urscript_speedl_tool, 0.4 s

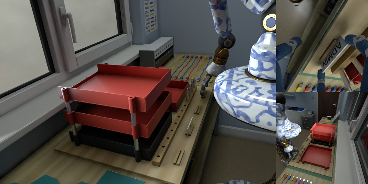R 318 480 979, -19 98 9, -89 -21 41, 97, tips 0 -53 147, 51 27 147, -51 27 147. Base. Camera 519, -4 42 90, 100 8 0

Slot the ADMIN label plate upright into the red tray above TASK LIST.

speedl(in_tool([0.026, 0.040, -0.075, 0.00, 0.00, 0.00]), a=5)
rq_move(108)
set_thumb([0.000, 0.000, 0.000])
set_index([0.000, 0.000, 0.000])
set_middle([0.000, 0.000, 0.000])
set_base([0.000, 0.000, 0.000])
